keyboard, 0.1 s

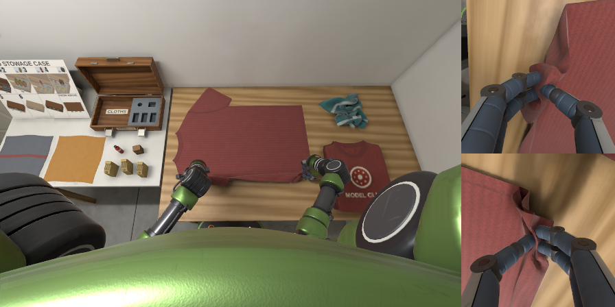R 357 950 284, 0 100 0, 42 0 -91, 0, tips 0 -12 145, 12 5 146, -12 5 147. L -122 873 232, 0 100 0, -17 0 99, 0, tips 0 9 145, 12 -5 147, -12 -4 146. Base. Head 0 68. Camera 997, 0 93 38, 100 0 0

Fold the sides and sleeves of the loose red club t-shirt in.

R> r1 w3 e1 L> r5 w9
